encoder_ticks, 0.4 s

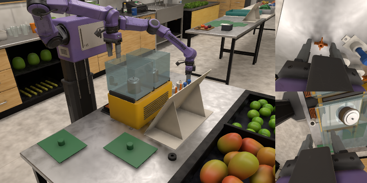R joints 140 30 62 119 -27 -86 7, 374 -65 356, 1 0 -100, 100 0 1, 54. L joints 79 56 59 51 -49 -65 31, 520 549 17, 0 0 -100, 40 -92 0, 54. Torso joints 786. Base. Camera 1238 -884 718, -58 68 -45, 77 64 -4
3636,2386,2748,3405,1736,1073,2130,54,2946,2682,2716,2628,1488,1309,2396,54,786,0,0,2048

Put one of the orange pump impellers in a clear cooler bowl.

3637,2385,2749,3402,1741,1069,2129,54,2931,2670,2717,2610,1494,1322,2384,54,786,0,0,2048
